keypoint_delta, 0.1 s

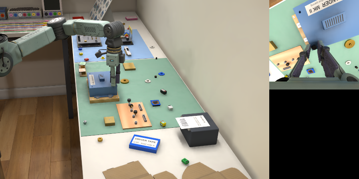R -80 709 1379, -1 100 0, 18 0 98, 21. Base. Camera 1578, 1 48 88, 100 -2 0

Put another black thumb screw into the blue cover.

R501490498499500493501500507 B500500500
